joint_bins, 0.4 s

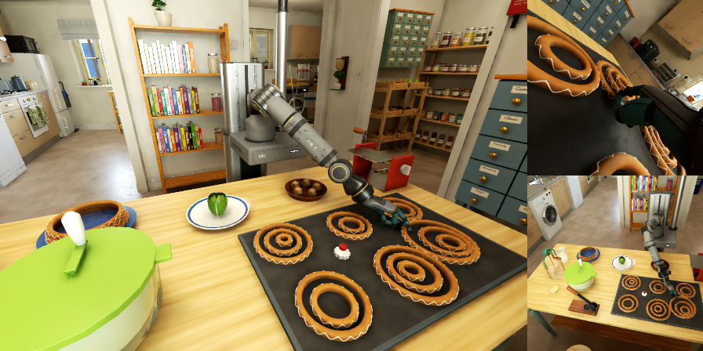R joints 21 77 44 73 -70 1 12, 654 148 9, 21 14 -97, 79 55 25, 0, tips 28 66 79, 24 93 102, 4 34 54. Torso joints 583. Base. Camera 1024 -396 433, -84 36 -41, 39 92 -1

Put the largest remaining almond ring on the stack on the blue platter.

122 90 84 177 164 85 123 0 128 128 128 128 128 128 128 128 128 128 128 128 128
